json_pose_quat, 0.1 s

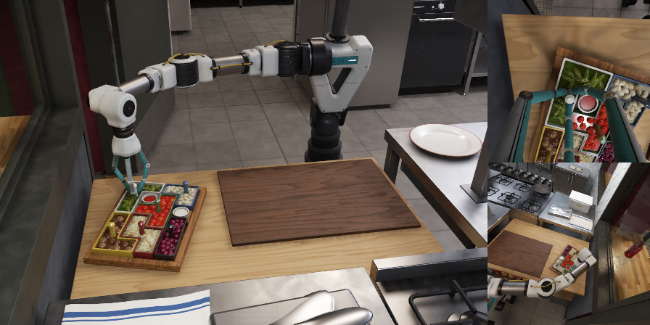R 457 -765 830, -3 3 -100, 48 88 1, 12, tips 0 -11 199, 12 7 200, -9 6 199. Base. Camera 1755 -620 1683, -85 13 -51, 15 99 0
{"arm": {"position": [0.457, -0.765, 0.830], "rotation": [0.017, -0.248, -0.968, -0.010], "gripper": 0.012, "thumb": [0.000, -0.011, 0.199], "index": [0.012, 0.007, 0.200], "middle": [-0.009, 0.006, 0.199]}, "base": [0.000, 0.000, 0.000]}

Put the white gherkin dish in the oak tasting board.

{"arm": {"position": [0.457, -0.765, 0.833], "rotation": [0.018, -0.248, -0.968, -0.011], "gripper": 0.015, "thumb": [0.000, -0.013, 0.199], "index": [0.014, 0.008, 0.200], "middle": [-0.012, 0.007, 0.199]}}
